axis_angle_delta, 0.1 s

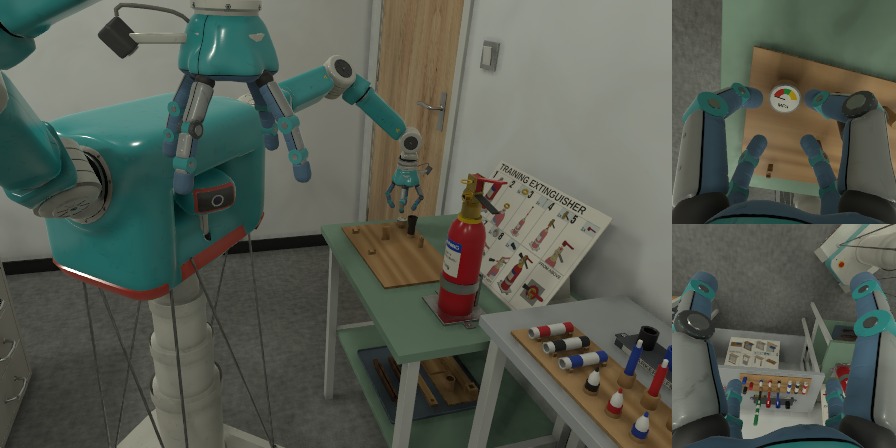R 421 -370 538, 0 0 -100, 0 100 0, 126, tips 0 -73 123, 72 0 123, 0 72 123, -72 0 123. L 334 679 84, 0 1 -100, 99 15 0, 50, tips 0 32 123, 32 0 123, 0 -32 123, -31 0 123. Base. Camera 682 -753 683, -34 84 -42, 92 39 4

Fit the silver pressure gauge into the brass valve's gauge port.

right position: 0.0 0.0 0.0; index: 0.0 0.0 0.0; middle: 0.0 0.0 0.0; ring: 0.0 0.0 0.0
left position: 0.1 -0.1 -0.4; rotation: -0.91 0.30 0.30 0.6; gripper: 5.0; thumb: 0.0 0.1 0.0; index: 0.0 0.0 0.0; middle: 0.0 0.0 0.0; ring: 0.0 0.0 0.0
base: 0.0 0.0 0.0
